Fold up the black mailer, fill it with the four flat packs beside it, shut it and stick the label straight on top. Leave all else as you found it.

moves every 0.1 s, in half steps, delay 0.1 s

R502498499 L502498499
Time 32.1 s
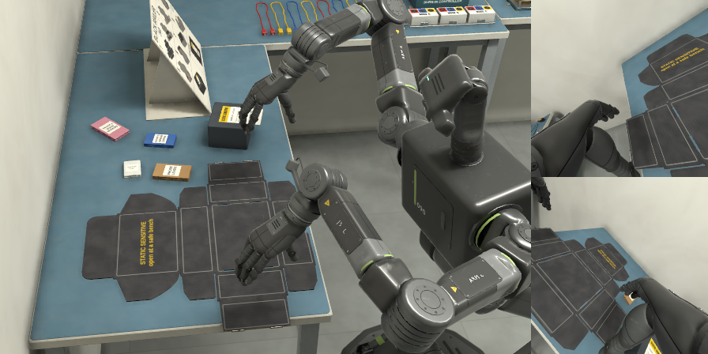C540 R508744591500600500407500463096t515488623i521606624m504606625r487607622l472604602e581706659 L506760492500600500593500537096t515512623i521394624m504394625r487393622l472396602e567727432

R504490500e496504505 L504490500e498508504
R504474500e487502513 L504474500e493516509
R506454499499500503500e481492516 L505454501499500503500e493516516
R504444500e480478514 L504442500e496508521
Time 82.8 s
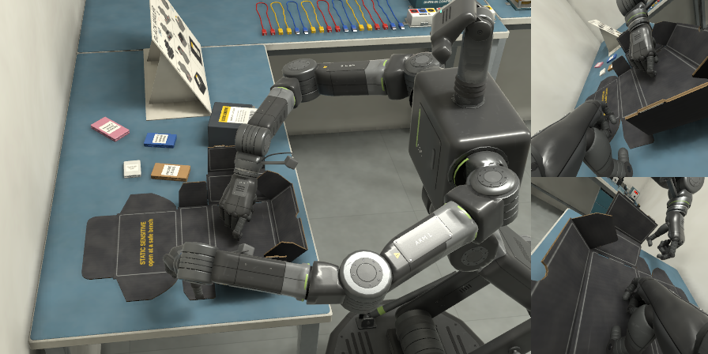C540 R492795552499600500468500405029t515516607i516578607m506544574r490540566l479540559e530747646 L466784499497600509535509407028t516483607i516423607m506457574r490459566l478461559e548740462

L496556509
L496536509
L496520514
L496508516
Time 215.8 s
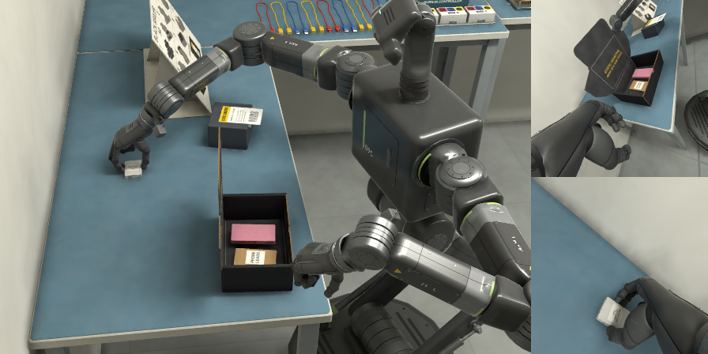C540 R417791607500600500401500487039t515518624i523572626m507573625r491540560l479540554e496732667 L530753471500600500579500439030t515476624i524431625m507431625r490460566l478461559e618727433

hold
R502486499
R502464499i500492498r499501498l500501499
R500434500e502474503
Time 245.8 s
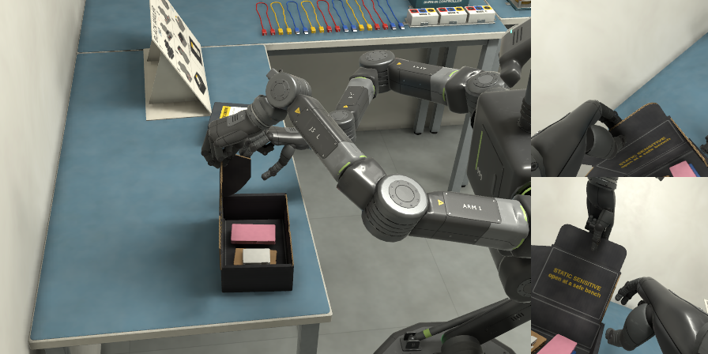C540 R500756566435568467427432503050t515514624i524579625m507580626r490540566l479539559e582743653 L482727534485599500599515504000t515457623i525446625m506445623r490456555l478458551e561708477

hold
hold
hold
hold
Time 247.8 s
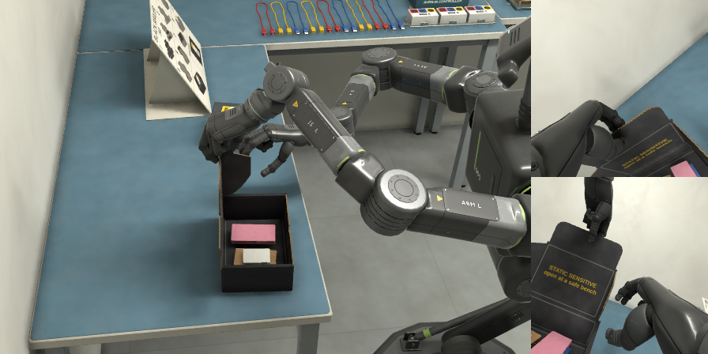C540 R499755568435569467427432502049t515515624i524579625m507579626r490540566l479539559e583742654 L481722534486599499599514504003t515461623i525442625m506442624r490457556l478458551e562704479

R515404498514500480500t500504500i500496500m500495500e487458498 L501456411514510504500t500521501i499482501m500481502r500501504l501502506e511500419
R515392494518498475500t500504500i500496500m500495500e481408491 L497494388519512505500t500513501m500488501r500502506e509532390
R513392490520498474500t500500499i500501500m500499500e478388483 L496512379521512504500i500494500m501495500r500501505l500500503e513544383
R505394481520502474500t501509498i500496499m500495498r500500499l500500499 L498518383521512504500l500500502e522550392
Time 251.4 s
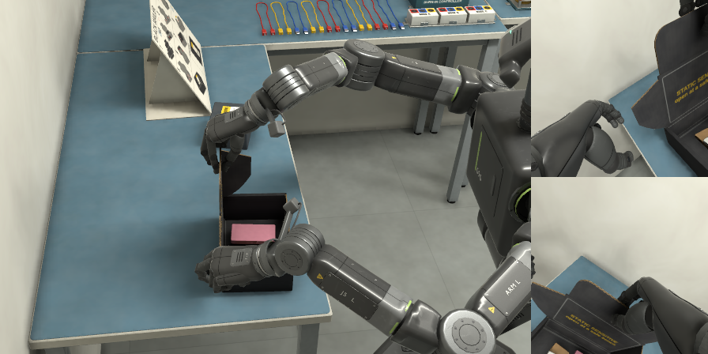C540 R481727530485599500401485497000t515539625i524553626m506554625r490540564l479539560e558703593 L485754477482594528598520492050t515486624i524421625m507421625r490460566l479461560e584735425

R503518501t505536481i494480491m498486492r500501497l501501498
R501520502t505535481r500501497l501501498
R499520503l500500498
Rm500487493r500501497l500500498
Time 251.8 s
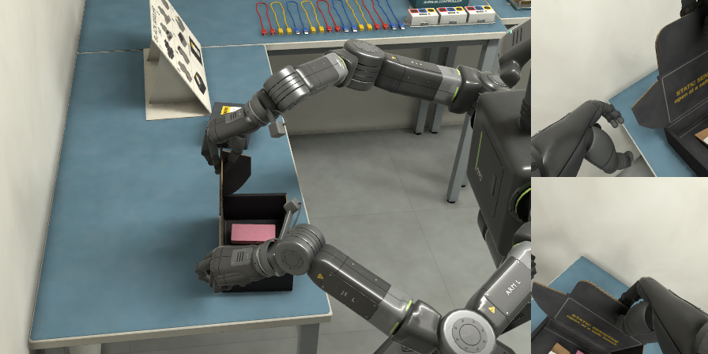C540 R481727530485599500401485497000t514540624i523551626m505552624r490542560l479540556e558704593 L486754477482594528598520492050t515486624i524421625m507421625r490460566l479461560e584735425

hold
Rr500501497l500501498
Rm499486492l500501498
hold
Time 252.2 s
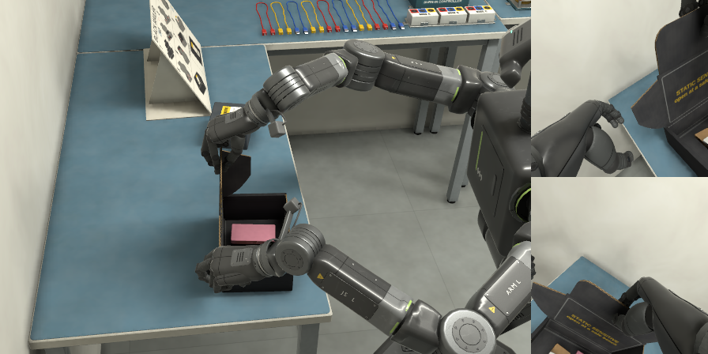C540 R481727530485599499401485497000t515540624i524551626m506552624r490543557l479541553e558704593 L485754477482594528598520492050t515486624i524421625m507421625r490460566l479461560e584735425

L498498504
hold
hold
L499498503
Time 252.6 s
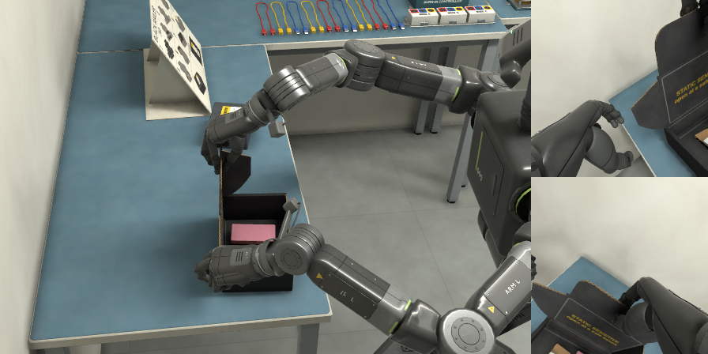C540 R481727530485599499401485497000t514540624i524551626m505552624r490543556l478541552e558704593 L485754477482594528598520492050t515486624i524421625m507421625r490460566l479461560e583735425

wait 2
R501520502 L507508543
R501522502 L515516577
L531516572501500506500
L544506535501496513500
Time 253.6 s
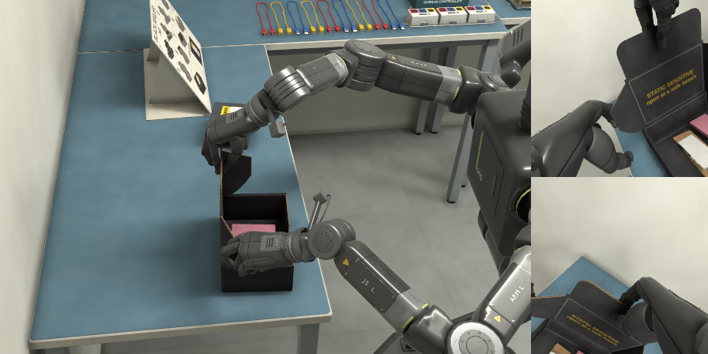C540 R481727529485599499401485497000t514540624i523551626m505552624r490543556l478541552e558704593 L496757491468590529594534497051t515486624i524419625m507421625r490460566l479461560e588740422

L531502553503494528500i500502500
L522500557503494528500i501503500
L511498563503494528500
L502500562506494529500
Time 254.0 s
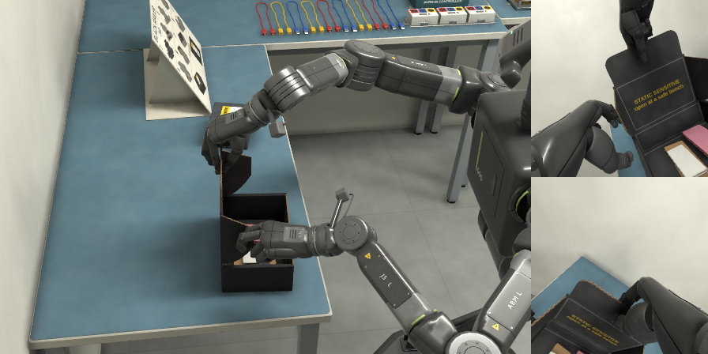C540 R481727530485599499401485497000t514540624i524551626m505552624r490543556l478541552e558704593 L502757500450582528586551502050t515486624i523421625m507421625r490460566l479461560e590747422

L489502560506494529500
L478502557505494527500e476546549
L468498549502496520500
L464496537499498510500i501498501
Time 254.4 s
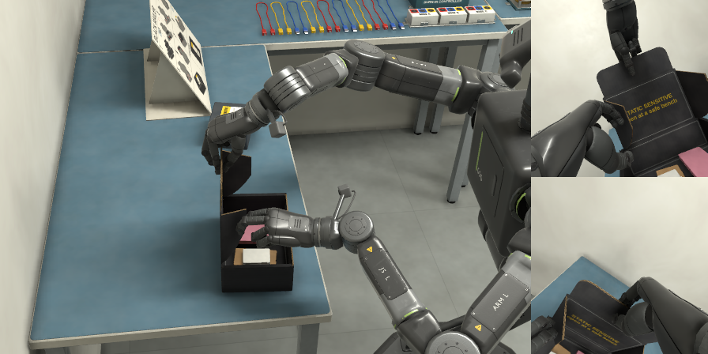C540 R481727530485599499401485497000t514540624i524551626m505552624r490543556l478541552e558704593 L500757510436571529576565508049t515486624i523423625m507421625r490460566l479461560e586757431

L461494525
L465496519i501497501
L476496510i501496500
L494498501i500499500
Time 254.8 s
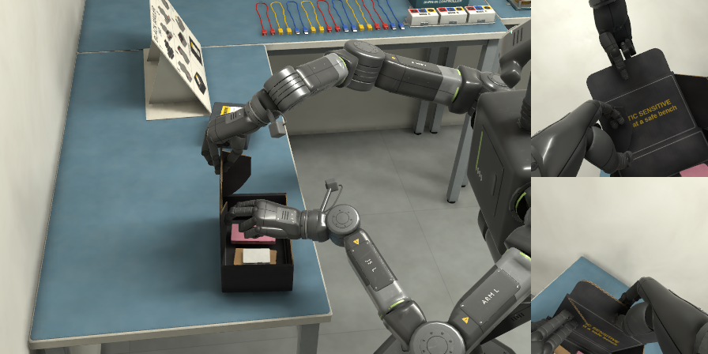C540 R481727530485599499401485497000t514540624i524551626m505552624r490543556l478541552e558704593 L492756516433568528573568508049t515486624i524421626m506422625r490460566l479461560e581758437

L532498483500500500500i500500499m500497501
R501520502t504527487i496485493m500489494l500500499 L564496462
R501512502t501510497i499495498m500496498 L558496445i499500500e550490438
R501502509t500499500i500501500m500501500l500500501 L532498440e545482443
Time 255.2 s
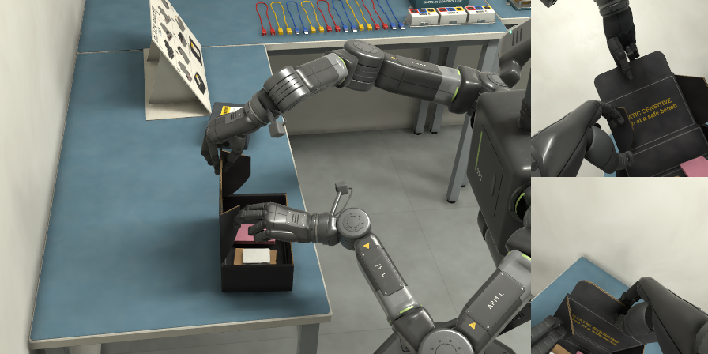C540 R481727529485599499401485497000t514540624i523552626m504552624r490543556l478541551e558704593 L499755511432568528572569508050t515486624i524422625m506420625r490460566l479461560e585759433

R498492543i501501500m501501500l500500501 L514500436i499499500e544478449
R496486576t500498500i500501500m500501500 L508500442m500501500e541482455
R499486570t500498500i499502500m500502500 L507498465e528488472
R502494538t500495499i500508500m500506500r500499502l501500501 Li501500500
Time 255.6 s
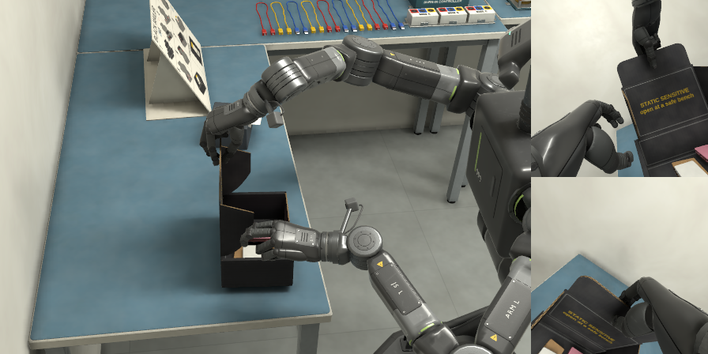C540 R481726535486599500401486497001t515537624i524553626m505554624r490543556l478541552e558703598 L501756500432568528572568508050t515486624i523421625m506420626r490460566l479461560e593755423

Rt500494500i500510500m501507501l501498503
Rt501503500i501498499m502499501r500498510l501498507 L501500497
Rt501504500i500492499m502497501r500498509
Rt500506500i500492499m501496500
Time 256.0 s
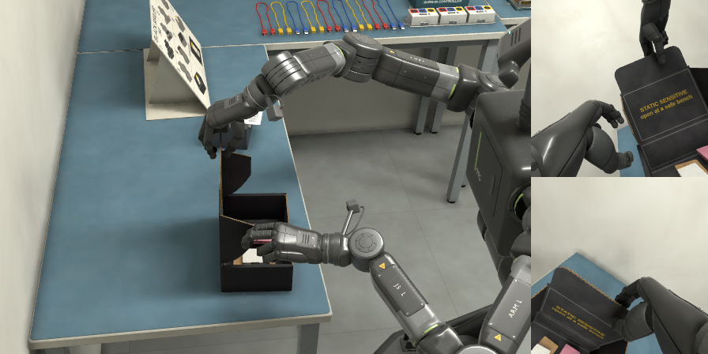C540 R481725540486599500401486497009t515535624i524558626m506558625r490541562l478539557e558703602 L502756498432568528573568508050t515486624i524421625m506421626r490460566l479461560e595755422

Rt500505500i500494500m500495500
Rt500502500i500499500m500495500
R502500503t500501500i499498499m500499500
R502504503t501513495i497491496m499495497r500500499l500500499
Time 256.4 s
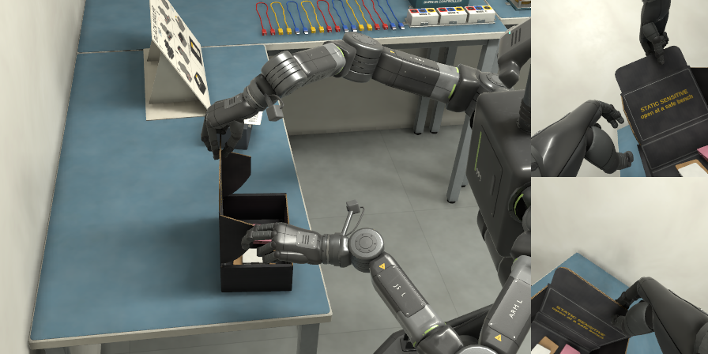C540 R481725540486599500401486497000t515538625i524553626m506553626r490540566l479539559e558703602 L502756498432568528572568508050t515486624i524421625m506421626r490460566l479461560e595755421

Rt503528487i497488494m499490493r500500497l500500497
Rt505537480i496484491m499486491l501500497
Rr500500497 L502498503
Rt505536481i495483491m499486492r500500497l501501498
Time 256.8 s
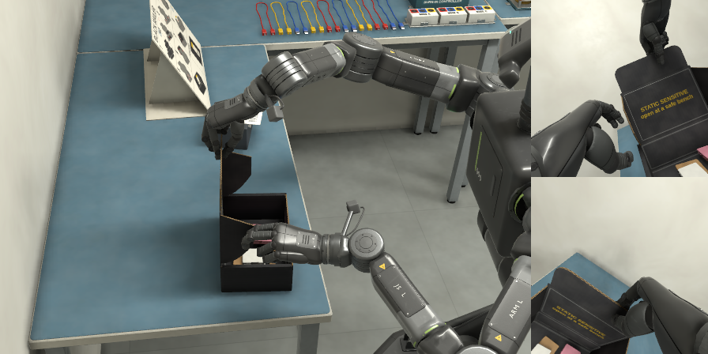C540 R481726540486599500401486497000t515540624i523551626m505552624r490540563l479539557e558704602 L502756498432568528572568508050t515486624i524421625m506421626r490460566l479461560e595755421

Rt505534482i495481491l501501498
Rr500500497l500500498
Rr500500497l500500498
hold
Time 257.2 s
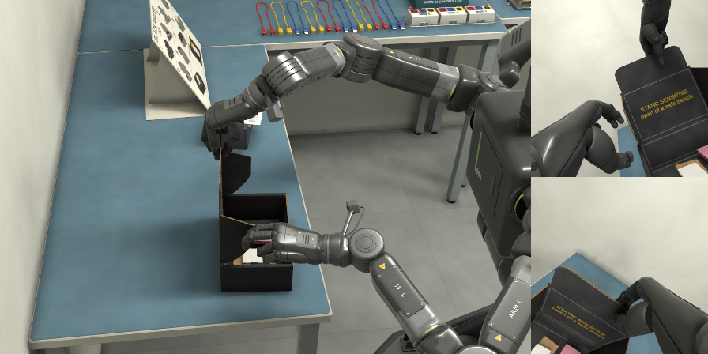C540 R481726540486599500401486497000t515540624i525551626m506552624r491540560l479540554e558704602 L502756498432568528573568508050t515486624i524421625m506421626r490460566l479461560e595755422

Rr500501497l500501498
hold
hold
R512502500500500516500r499501499l500501499
R522506498499500531500
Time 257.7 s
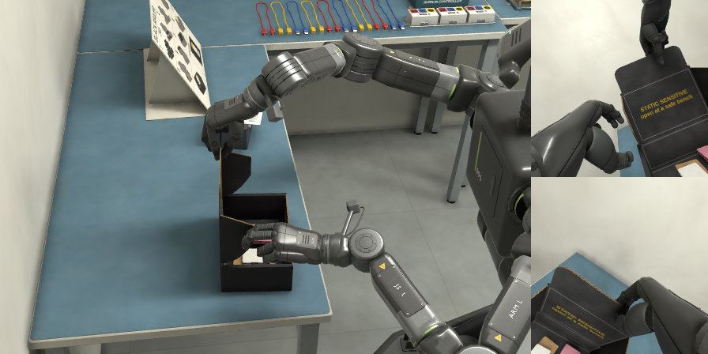C540 R481726540485599500401485497000t515540624i525551626m506552624r491541557l479541552e558704602 L502756498432568528573568508050t515486624i524421625m506421626r490460566l479461560e595755422

R530508499497500539500
R531510501498498540500i493481490r500502499e506512550 L504498502
R530514499498498540500
R528518500498498540500 L500494500t500498500i500502500m500502500
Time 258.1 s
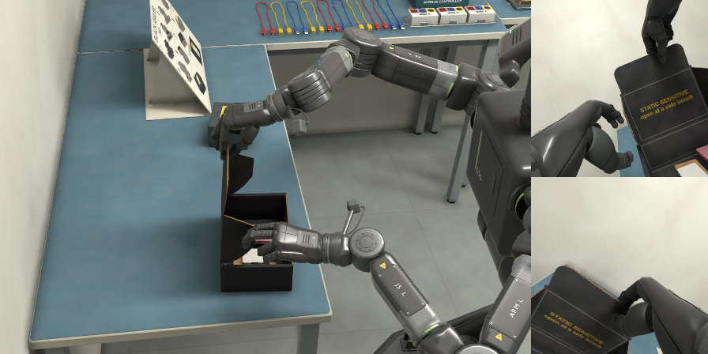C540 R485726540460592499408460497000t515540624i525552626m506552624r490542556l478542551e559706611 L502755499432568528572568508050t515486624i524421625m506421626r490460566l479461560e595755422

R525520499498500540500 L492478495495500491500t501494499i499503500m500503499
R523524500498500540500 L483454487491500484500t500498500i500502500m500501500
R521528499498498540500e500530519 L475432478486502476500
R521532499500498539500 L470420473483502468500
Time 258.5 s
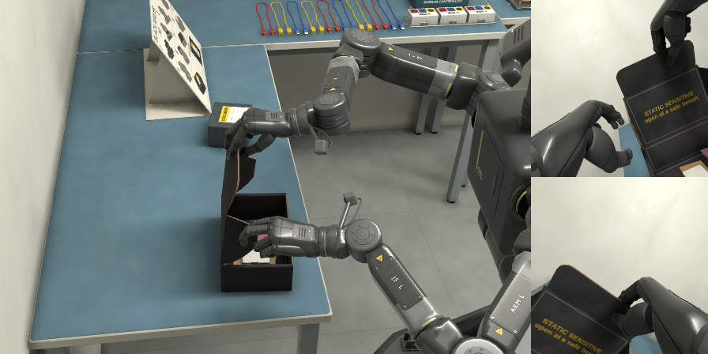C540 R489727540436577499424436498000t515541623i525552626m506553625r490543556l478542551e560710618 L500750497437574525577564505044t515482624i524423625m506423625r490460566l479461560e593750421

R518534499499498538500t504532484i493479490 L468416477482502466500
R513538499499500538500 L469426486482502466500
R511540498499498538500t505532483i494480491 L472446496484498465500
R511542498500498539500e494544494 L476462503488494463500e451436547
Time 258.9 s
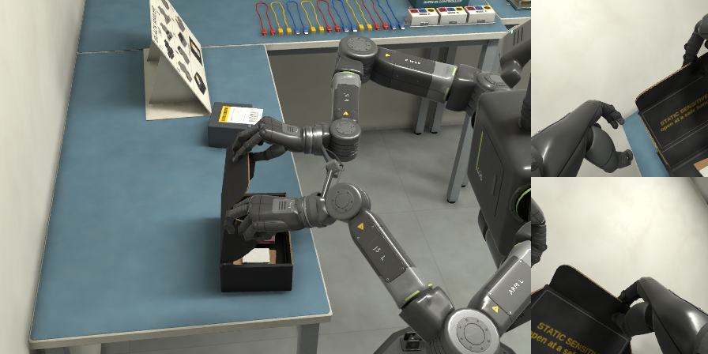C540 R492730540417556498444417499000t515542623i525553626m506554625r490543556l478542551e560716620 L495736492456588516589545498046t515484624i524423625m506422625r490460566l479461560e584734424

R508542498499498538500e494542490 L478474510488492463500e453440553
R506540499500500539500e494542485 L479476512488492463500
R506538499499500538500e494546482 L481480516486492464500
R504536500499500538500e495544480 L483482522488492468500
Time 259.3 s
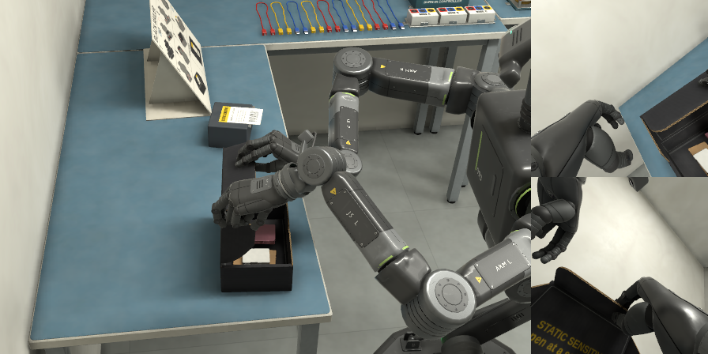C540 R493734540406534497466406499000t515542623i523554627m506554625r490543556l478542551e558724618 L492731493477597508597523499046t515484624i524423625m506422625r490460566l479461560e575722434

R503536498500500539500e495544475 L484486544489492474500
R502534499499498538500e496542474 L487490568494494482500
R502524499500498523500 L491496591497498490500
Rt503526487i497484493m499487493 L493506602
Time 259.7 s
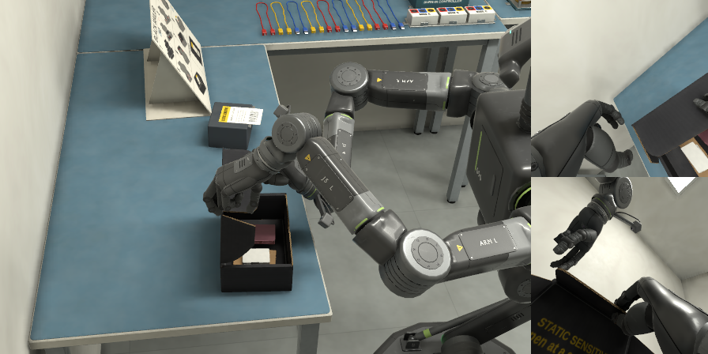C540 R493738540400507497493400500000t515542624i523554627m506554625r490543556l478542551e558732614 L489729501495600501600505503046t515484624i524423625m506422625r490460566l479461560e567714450

R502506499500500500500t501509497i499494498m500496498 L494524604
Rt500499500i500501500m501500500 L491538591499500503500
Rt500499500i499502500m501501500 L494532557
R503502498t500499500i499502500m500502500 L497512523
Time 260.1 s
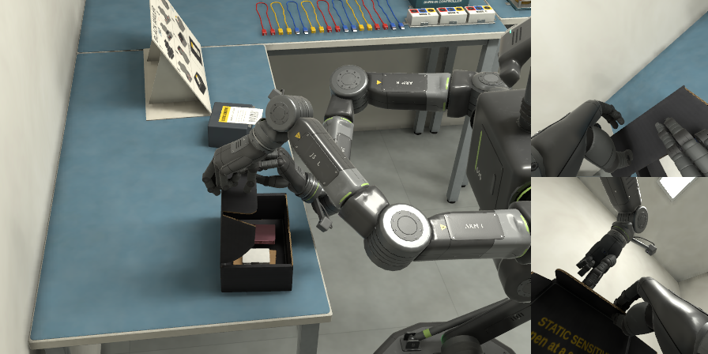C540 R493739540400502497498400500001t515540624i524556627m506556625r490543556l478542551e558733613 L487734522497600500600503503046t515484624i524423625m506422625r490460566l479461560e562714465

R527498498t500498499i499501499m500501499
R551492505501498497500t500494500i499505499m500504499r500499501l500499501 L503498498
R563488521502496492500t500488500i500511498m500511499r500499502l500498504e509482543
R556484539504490486500t500486501i500513499m500512501r500498506l500499503e517470564 L504502500
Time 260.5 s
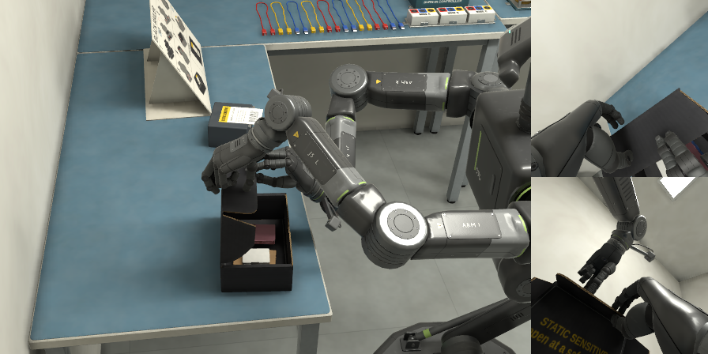C540 R499739541400505496495400500008t515536624i523560626m506559624r490542556l478541552e558733615 L487735523497600500600503503047t515485625i524423625m506422625r490460566l479461560e561714467

R536486553506486478500t500489501i501508500m500508501r500499504l501499506e528460588 L504512500501500497500
R517488560509482472500t500495500r500499507l501499504e541456597 L509524499500500493500
R505488564510480469500l501499504e554450603 L521536499t501498500
R502490566510480469500r500499503l500500502e565450606 L532544500
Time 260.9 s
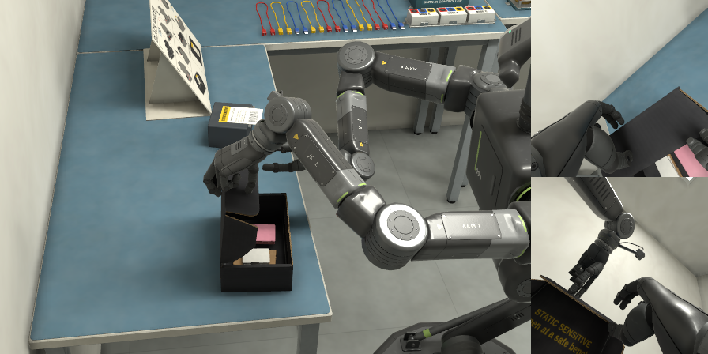C540 R506737551403521487480402494030t515524624i523570626m506569625r490541563l479539558e563726630 L488737524500600500600500503047t514485624i524423625m506422625r490460566l479461560e561715467

R502490566510480469500r500500502e574452602 L546548499500500507500
R502490566510480469500l500500501e583456593 L553554499500500516500e511538447
R499488566508480467500r500500501e587462585 L554554501499500522500e516538444
R499490566508480467500e590468574 L553554499500500523500e515536454
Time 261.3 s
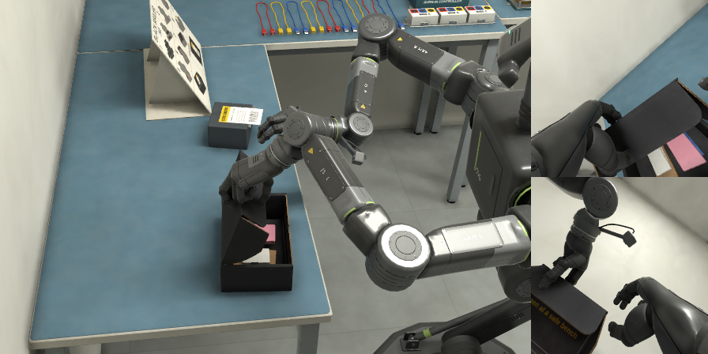C540 R506737564412542476461409484030t515525624i523570626m506569625r490540566l479539559e577717650 L496746524493600500600507503046t515484624i524423625m506422625r490460565l479461560e562721460

R499492566508480467500e589472564 L547558500499500526500e510528473
R496492565510480469500e582476552 L538560498500500528500m500501500r499500502e515544463
R494492557509480472500e568474537 L533560497500500528500t501496499i499500500r499500503
R495494547506482475500e550478522 L528558497501502525500t501496499i499501500
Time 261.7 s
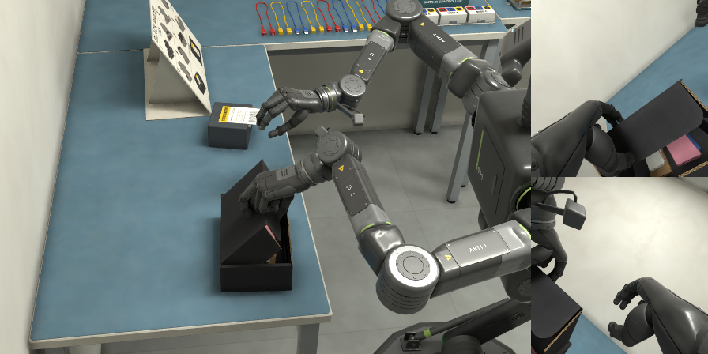C540 R506736576425559469447419474030t515525624i524570626m506569625r490540566l479539560e594711663 L504753524476597498597524504049t515487625i524422625m506422625r490460564l479461560e565727452

R497496534505488481500e537480515 L521548497502502522500t501491499i499503500m500503499r500499501l500500499
R500496523504492486500e523484507 L517542497500500516500t500492500i500503500r500499500
R500496512e511490503 L510534497501500509500t500497500i500501500m500501500
R499496503e503496501 L508530498t500501500i500499500m500499501r500501500l500500501
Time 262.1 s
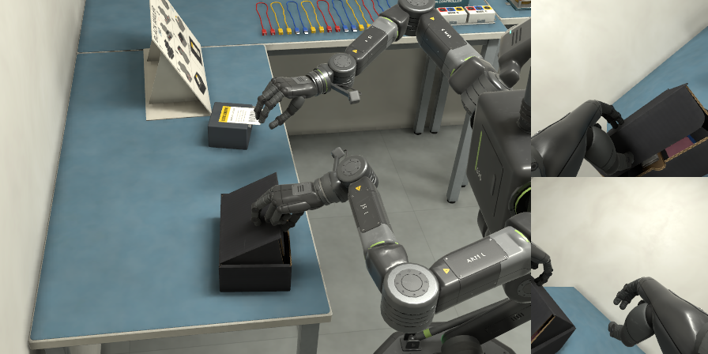C540 R506736584438570465439429466030t515525624i524570626m506569625r490540566l479539560e602707666 L509762524460591499591540503049t515487624i523423625m506423625r490460565l478461559e567735448

R501500497502500499500e500498500 L514518496500500493500t500502500i500497500m500498501r500501500
L523510496500500481500t500501500i500497500m500497500
L529506494501500474500t501500500i500497500m500498500
L533510497502500471500t500501500i500498500m500499500
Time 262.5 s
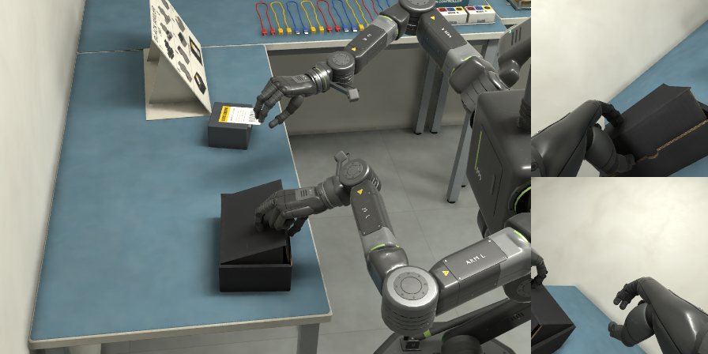C540 R506736584439571465439429465030t515525624i524570626m506569625r490540566l479539560e603707667 L512765524465594499594535503057t515490624i523419625m507417626r490460565l478461560e568736448

L534514499500500472500i500499500
L532518500501500474500
L527520498500500477500m500503499
L520518498500500481500m499504499
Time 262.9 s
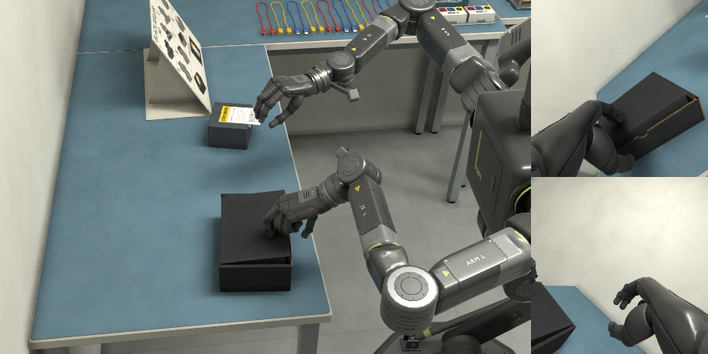C540 R506736584438571465439429465030t515525624i524570626m506569625r490540566l479539560e603707667 L518769524483599499598517503060t515491624i523417625m507415626r490460565l478461560e567736448

L511516498
L506514499m500503500
Lm500503500
hold
